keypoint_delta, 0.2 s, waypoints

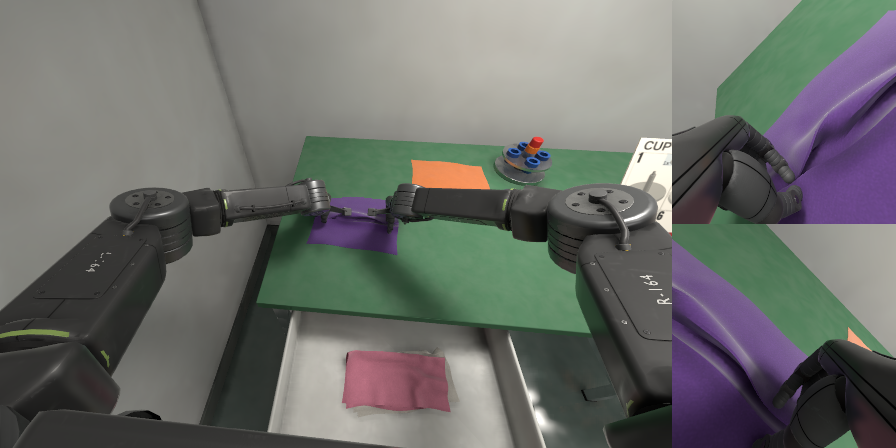R 153 578 496, -1 100 0, 7 0 100, 22, tips 11 6 105, 15 43 100, 5 37 58, -8 34 52, -17 33 47. L -32 580 510, 0 100 1, -7 1 -100, 0, tips 13 -29 102, 15 -45 101, 6 -36 56, -8 -33 51, -18 -33 46. Base. Head 5 50. Camera 1440, 0 77 64, 100 0 0

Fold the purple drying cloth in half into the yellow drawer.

R501503501502501524499501481t503523496i500496499m500500498r500500499l500500499 L500502501500501500500500500t501487496i501509498m500500498r500500499l500500498 B500500500
